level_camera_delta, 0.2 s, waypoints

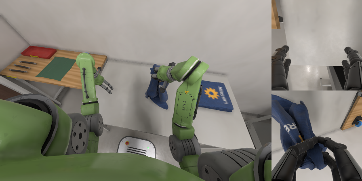R 122 424 363, -23 77 59, -91 -38 15, 0, tips 19 -2 146, 18 6 147, -18 3 146, -18 -18 144. L -248 580 371, 0 100 0, 98 0 -19, 126, tips 18 74 147, 18 -74 147, -18 -74 147, -18 74 147. Base. Head 11 58. Camera 778, 0 85 52, 100 0 0

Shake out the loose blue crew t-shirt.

R504462508512489499500t500531478i500456465m500461468r500539478 L500499500500500500500 B500500500
